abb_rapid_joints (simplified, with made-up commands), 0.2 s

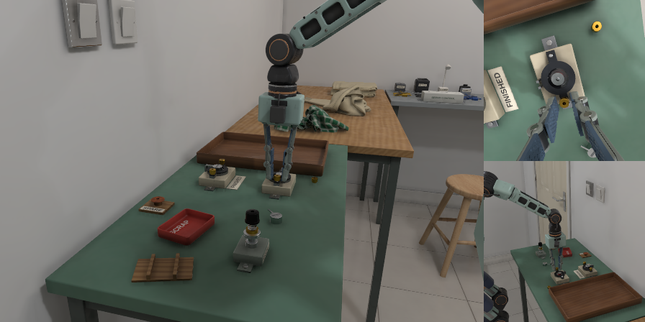R joints 64 51 47 93 -43 56 -101, 490 -282 61, 1 1 -100, -99 -16 -1, 23. Torso joints 333. Camera 208 522 388, 40 -85 -34, -90 -43 1
MoveAbsJ [63.6,51.1,47.2,92.7,-42.7,55.5,-101.4], v10, fine, tool0;
g_MoveTo 22.9;
Set_torso [333.1];

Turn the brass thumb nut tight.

MoveAbsJ [66.3,53.8,52.1,92.4,-47.2,58.1,-126.3], v100, fine, tool0;
